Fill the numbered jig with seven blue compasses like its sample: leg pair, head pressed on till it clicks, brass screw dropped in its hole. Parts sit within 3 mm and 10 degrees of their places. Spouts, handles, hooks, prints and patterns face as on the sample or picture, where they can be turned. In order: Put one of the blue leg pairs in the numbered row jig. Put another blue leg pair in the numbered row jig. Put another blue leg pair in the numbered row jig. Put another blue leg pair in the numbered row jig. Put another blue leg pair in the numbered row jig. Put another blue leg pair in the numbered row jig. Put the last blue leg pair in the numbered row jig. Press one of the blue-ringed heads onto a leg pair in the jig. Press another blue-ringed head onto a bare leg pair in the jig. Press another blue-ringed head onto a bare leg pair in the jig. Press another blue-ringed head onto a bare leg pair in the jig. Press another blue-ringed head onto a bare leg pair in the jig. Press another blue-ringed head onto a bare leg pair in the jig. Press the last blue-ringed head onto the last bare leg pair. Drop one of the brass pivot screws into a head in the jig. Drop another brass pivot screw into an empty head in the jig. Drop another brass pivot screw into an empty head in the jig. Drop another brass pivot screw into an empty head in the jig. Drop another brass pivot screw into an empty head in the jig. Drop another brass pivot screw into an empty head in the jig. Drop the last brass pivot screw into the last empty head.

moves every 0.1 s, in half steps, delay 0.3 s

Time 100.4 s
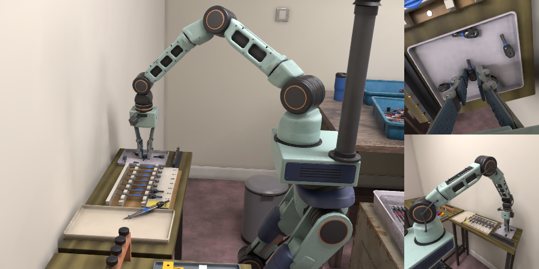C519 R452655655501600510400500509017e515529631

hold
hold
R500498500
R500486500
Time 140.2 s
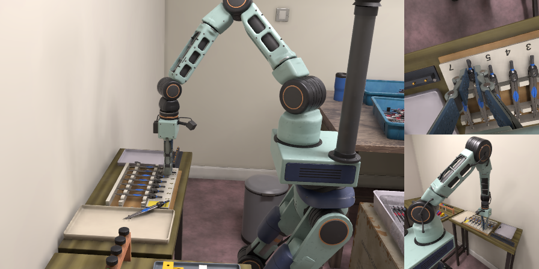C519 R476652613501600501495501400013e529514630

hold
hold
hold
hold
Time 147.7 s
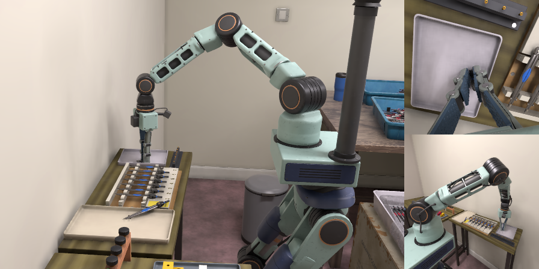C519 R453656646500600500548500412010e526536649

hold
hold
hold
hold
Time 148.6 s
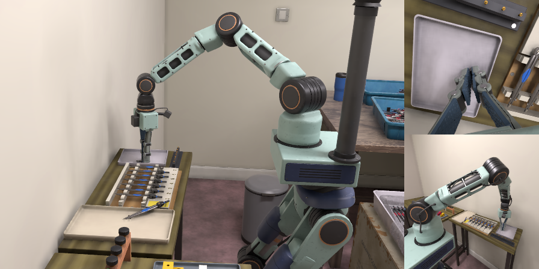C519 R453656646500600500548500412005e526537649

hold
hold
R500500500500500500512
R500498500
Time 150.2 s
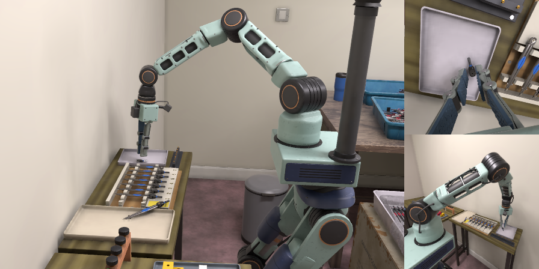C519 R449648645492600496548500412018e530533650

R498518501500502500500
R497536502500504500500
R497536502500504500500
R500522500500504500500
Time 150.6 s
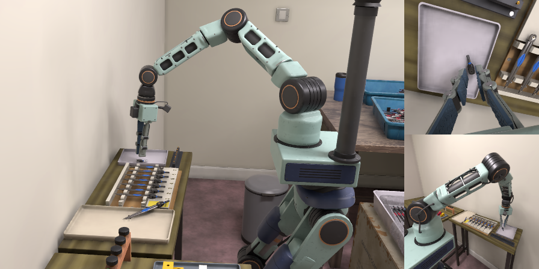C519 R449650645491600496548500412018e530534650

R500510500
hold
hold
hold
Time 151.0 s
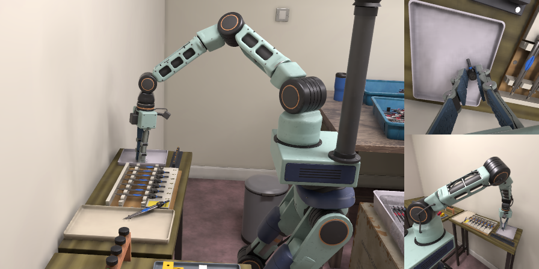C519 R449655645491600496545500411018e527537650

R503500500500500500482
hold
R500500500
hold
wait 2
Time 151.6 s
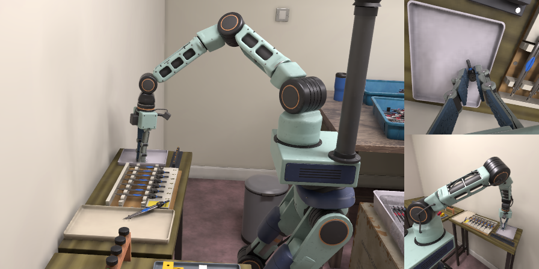C519 R449655645491600496545500411013e528536650

R500492500
R500478500
R505458497499506498500e515476497
R513438491500516497500e521458488
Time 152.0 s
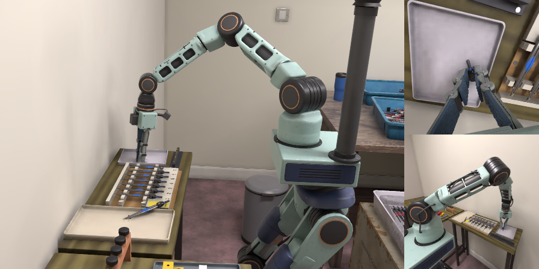C519 R449655645491600496545500411013e528536650

R535438470502524496500e525438473
R566458444503532493500e529426458
R588480428501536492500e529426450
R596496425500536490500e523436449
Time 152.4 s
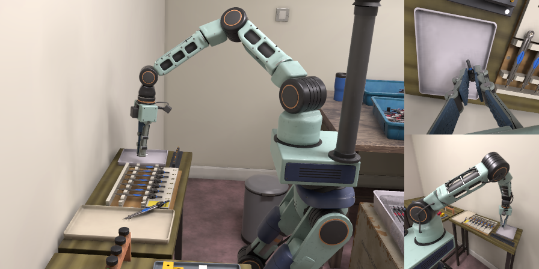C519 R451645644492600497538500407013e532527647

R586518431500534490500e508456455
R565544447499532491500e485486469
R539552465500526493500e474506484
R518544484499516496500e475516496
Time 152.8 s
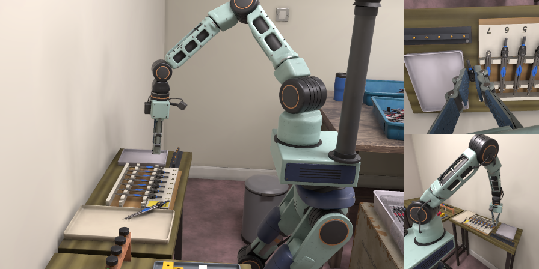C519 R470641628496600501512501401013e537512636

R504526495499508498500
R500510500
hold
hold
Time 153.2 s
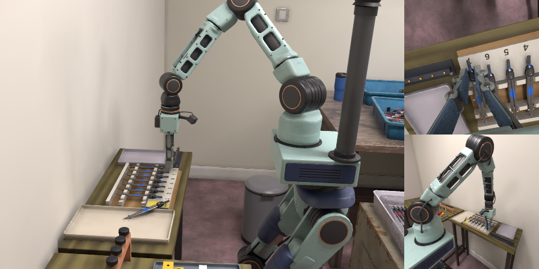C519 R477651622501600501496501400013e532514634

hold
R498502501
R497502500
R497504500
R497508500
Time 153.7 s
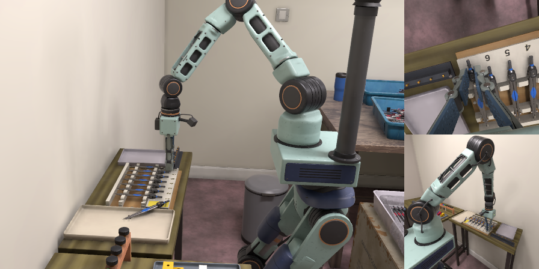C519 R477651622501600501495501400013e532514634

R498510501
R500500500
hold
hold
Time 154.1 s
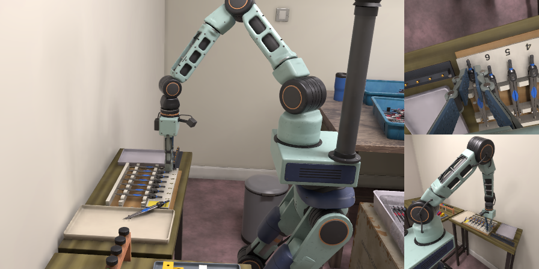C519 R476652622500600501495501400013e531515634

hold
hold
hold
hold
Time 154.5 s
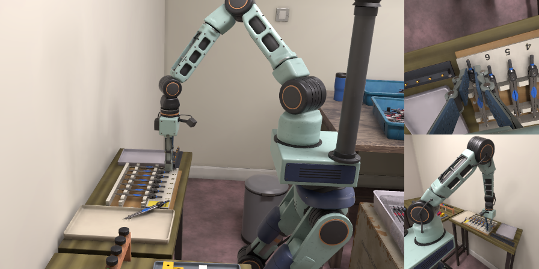C519 R477652622501600501495501400013e532515634

R498500501
R496500501
R493500500
R490500500
R488500501
R488500501
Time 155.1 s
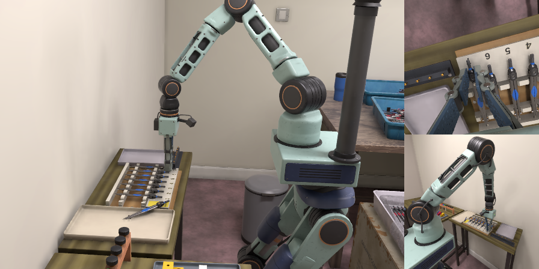C519 R476652622501600501495501400013e531515634

R488500501
R490502500
R488502501
R488502501
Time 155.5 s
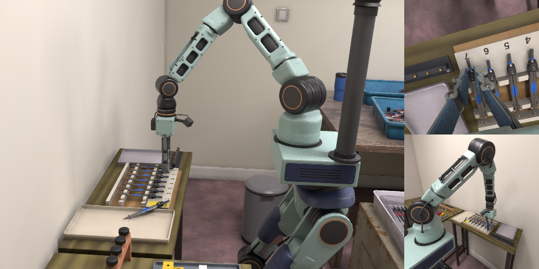C519 R473652622501600501495501400013e530516634

R488502501
hold
hold
R500500500500500500500
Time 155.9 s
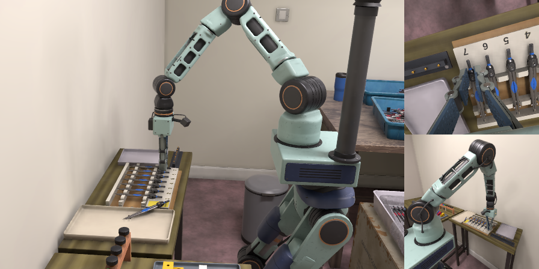C519 R471652623501600501495501400013e529517634

hold
hold
hold
R500500500500500500510
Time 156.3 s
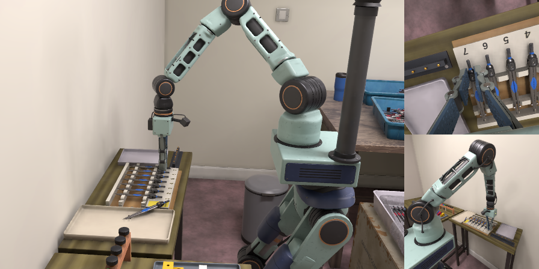C519 R471652623501600501495501400013e529517634

R500500500500500500505
hold
hold
R500498500
R498486501
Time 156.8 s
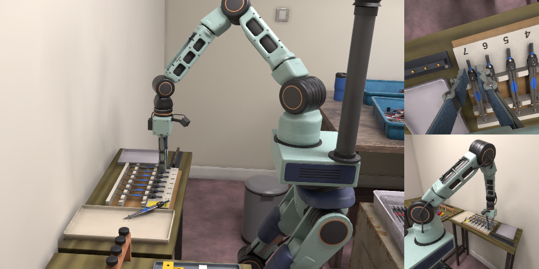C519 R471652623501600501495501400018e529517634

R500472507
R516470533
R531478557500500503500
R534492559
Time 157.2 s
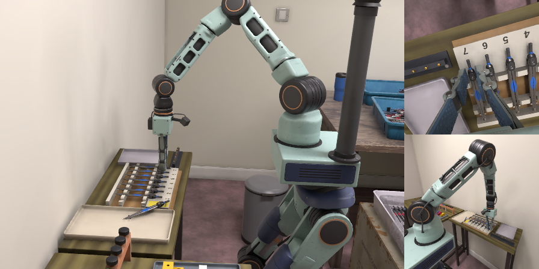C519 R471650623501600501495501400018e531516634

R527506545
R513508522
R505504507
R500500500500500500500
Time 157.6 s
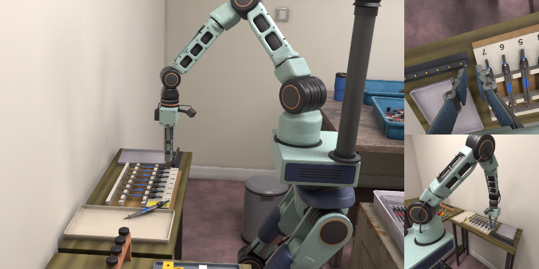C519 R477646633500600500495500400018e538513638

hold
R500502500500500500495
R500514500
R500524500
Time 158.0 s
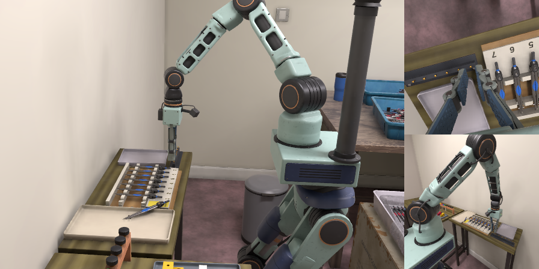C519 R478647635500600500495500400018e539513638

R500518500
hold
hold
hold
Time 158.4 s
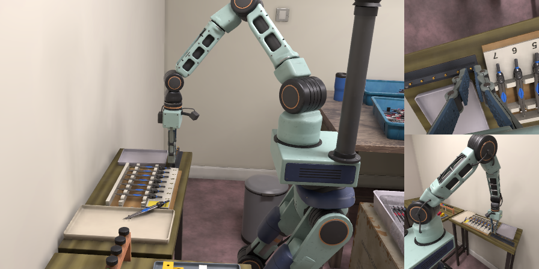C519 R478650635500600500495500400013e537515639

hold
hold
R500500500500500500487
hold
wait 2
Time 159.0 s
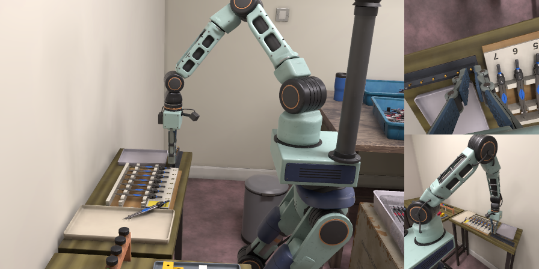C519 R478650635500600500495500400011e537515639

hold
hold
R500494500
R500486500
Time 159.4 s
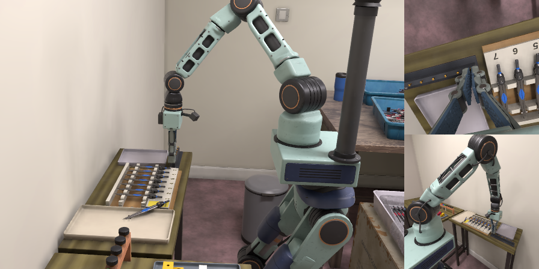C519 R478650635500600500495500400003e537515639

R499470496e516488498
R498452487
R493452459
R483470417
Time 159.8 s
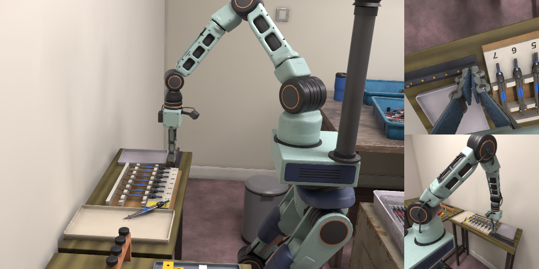C519 R478647635500600500495500400002e539513638

R477490389
R476496377e458496451
R477500381e459502456
R476502380e456506452
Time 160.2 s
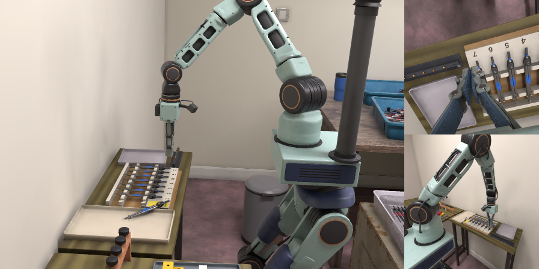C519 R475640619500600500495500400002e537508630

R476500380e457508450
R479498380e456510448
R478506383
R478518393499500498500
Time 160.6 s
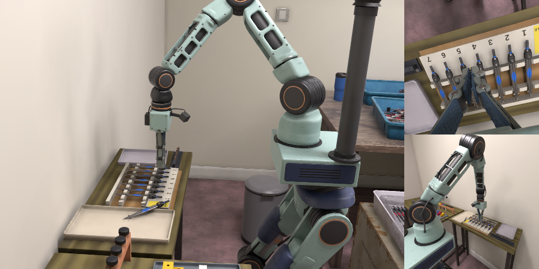C519 R470640593500600501495501400002e527509619

R484528416
R492534454
R497528485
R499514498
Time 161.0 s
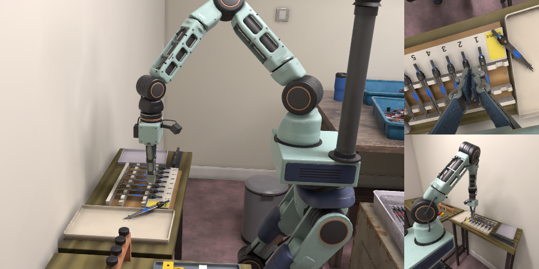C519 R465643570502600501495501400002e517514607

hold
hold
R500500500
R500502500
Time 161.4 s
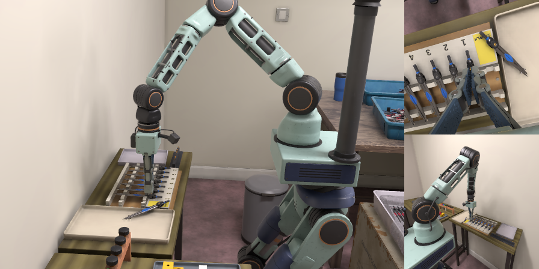C519 R465647568501600500495500400002e514516606

R499504498
R499506498
R500506500
R500506500
R500508500
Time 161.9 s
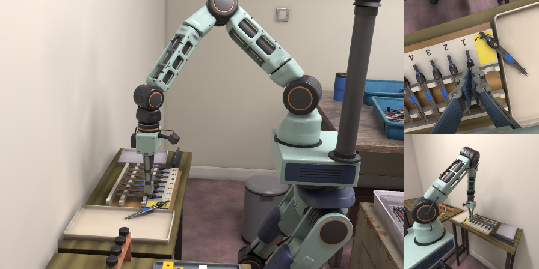C519 R465648568501600501495501400002e514516605

R500506500
hold
hold
hold
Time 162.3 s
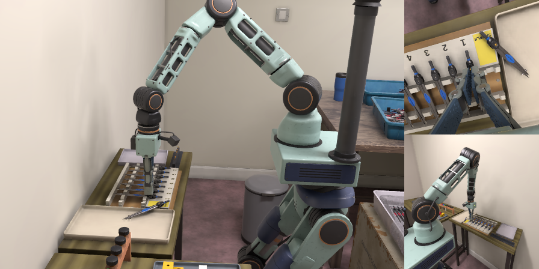C519 R465649568501600500495501400002e513517605

R500500500500500500510
R500496500500500500507
R500484500
R501472504
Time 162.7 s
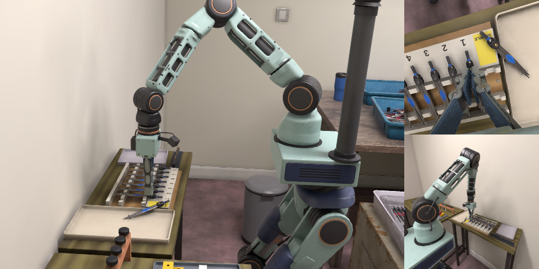C519 R465649568501600500495501400007e513517605

R505464528
R510464559e539474538
R518476590e545478554
R520490611500500500500e546484558
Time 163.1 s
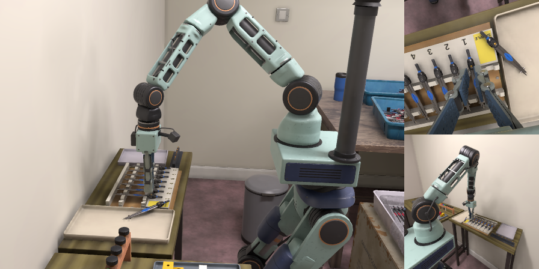C519 R465644570501600501495501400013e517514607

R520498618e543488558
R521500620e542492556
R521502620e543496553
R521502620e543500550
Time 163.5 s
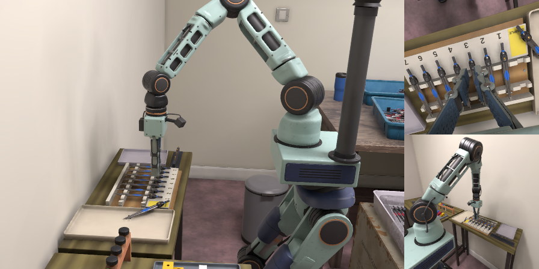C519 R469640593500600500495500400013e527510619

R520500618501500502500e542502549
R521502620e539504548
R521508615e534512547
R517516600
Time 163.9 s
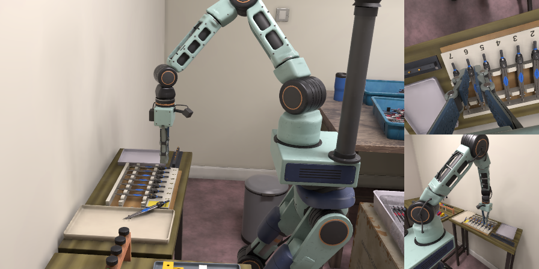C519 R474641619500600500495500400013e536510631

R513526570
R506532533
R501522509
hold
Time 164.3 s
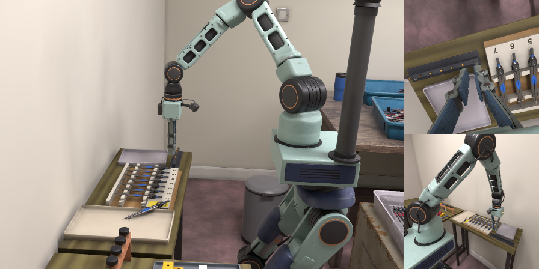C519 R478645641500600499495499400013e542513640

hold
R500500500
hold
R499508498
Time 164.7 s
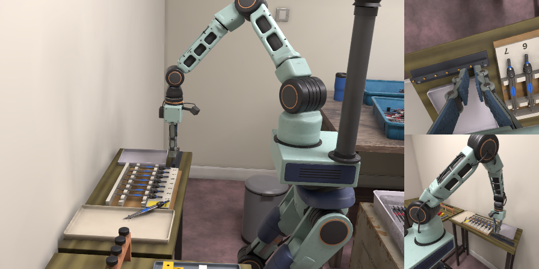C519 R479647641500600500495500400013e541515641

R499520498
R500522500
R500510500
hold
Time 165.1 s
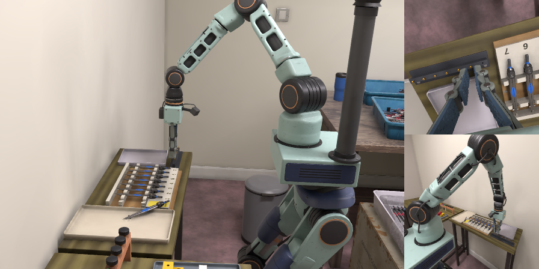C519 R478649641500600500495500400013e539516642

hold
hold
R500500500500500500487
hold
hold
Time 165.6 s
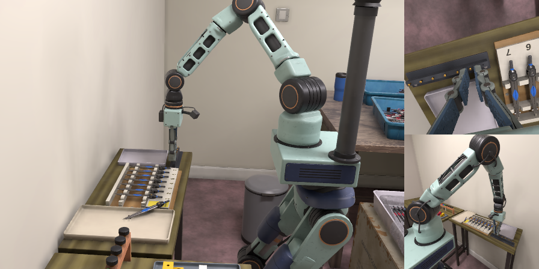C519 R478650641500600500495500400013e539516642

hold
hold
hold
R500496500
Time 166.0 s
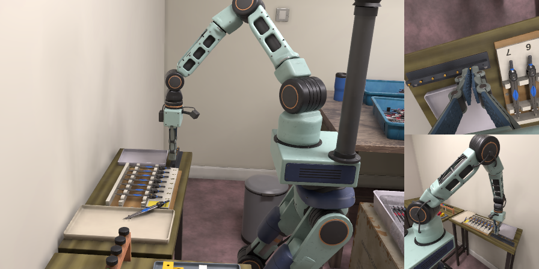C519 R478650641500600500495500400003e539516642

R500488500
R500470497
R499450491
R493450463
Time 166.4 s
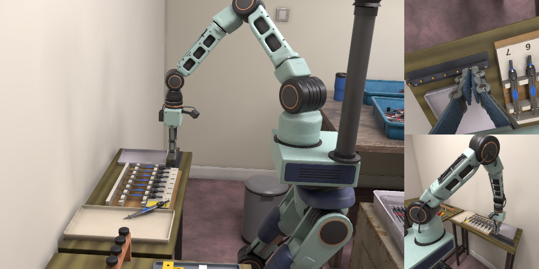C519 R478649641500600500495500400002e539516641

R483472421e488482466
R478490393e469490460
R477496384e460492455
R478498386499500498500e458496454
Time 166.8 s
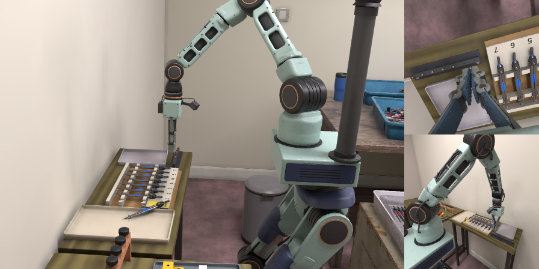C519 R476640629500600500495500400002e541510636

R475500383e456502452
R475502383e458504451
R477500384e458506451
R477506389e456510452
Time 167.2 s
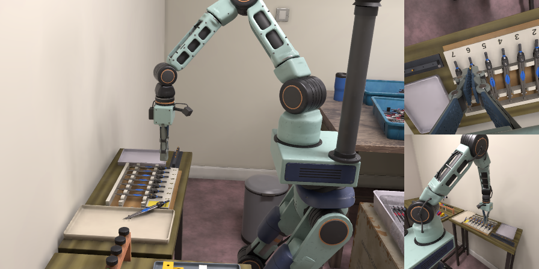C519 R471640607501600501495501400002e532509625

R480518396e452518453
R486528424e458522466
R493534459e469522480
R497530485e480518492
